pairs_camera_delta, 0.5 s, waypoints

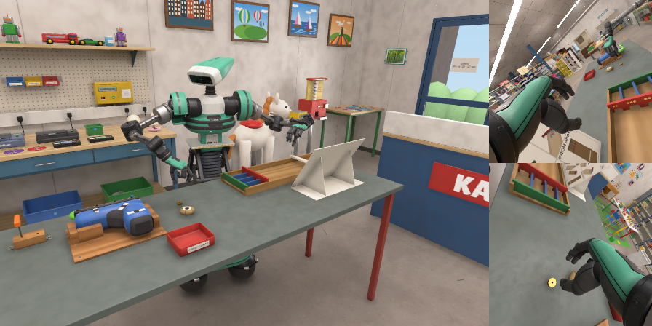R -309 88 1484, 1 95 32, 100 -4 8, 41, tips 15 19 124, 24 75 125, 6 75 125, -10 40 66, -22 39 60. L 265 -119 1729, -34 93 -17, 46 32 83, 50, tips 15 -14 124, 24 -80 125, 6 -79 125, -10 -40 66, -21 -39 59. Base. Camera 697, 2 -94 -33

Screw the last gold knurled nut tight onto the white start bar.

R: position x=+2 y=+0 z=+0 rotation rx=+0.0 ry=-0.1 rz=+0.2 grip=-1 thumb thumb_x=+0 thumb_y=+0 thumb_z=+0 index index_x=+0 index_y=+0 index_z=+0 middle middle_x=+0 middle_y=+0 middle_z=+0 ring ring_x=+0 ring_y=+0 ring_z=-1 little little_x=+0 little_y=+0 little_z=+0 | L: position x=+2 y=+1 z=+1 rotation rx=-0.1 ry=-0.1 rz=+0.1 thumb thumb_x=+0 thumb_y=-1 thumb_z=+0 index index_x=+0 index_y=+0 index_z=+0 ring ring_x=+0 ring_y=+0 ring_z=-1 little little_x=+0 little_y=+0 little_z=+0 | base forward=-1 left=-6 turn_left=-1.0
